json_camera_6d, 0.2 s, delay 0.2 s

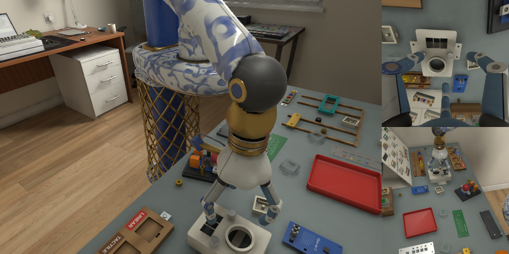R 88 150 453, 1 82 57, 89 -27 37, 92, tips 0 -55 147, 47 27 147, -45 26 146. Base. Camera 480, -2 -83 -56
{"arm": {"position": [0.088, 0.150, 0.453], "rotation": [-0.459, -0.503, 0.732, 0.889, -0.265, 0.374], "gripper": 0.092, "thumb": [0.000, -0.055, 0.147], "index": [0.047, 0.027, 0.147], "middle": [-0.045, 0.026, 0.146]}, "base": [0.000, 0.000, 0.000]}

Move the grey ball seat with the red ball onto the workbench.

{"arm": {"position": [0.084, 0.114, 0.506], "rotation": [-0.535, -0.476, 0.698, 0.845, -0.314, 0.434], "gripper": 0.065, "thumb": [0.000, -0.044, 0.147], "index": [0.031, 0.018, 0.147], "middle": [-0.035, 0.020, 0.146]}, "base": [0.000, 0.000, 0.000]}
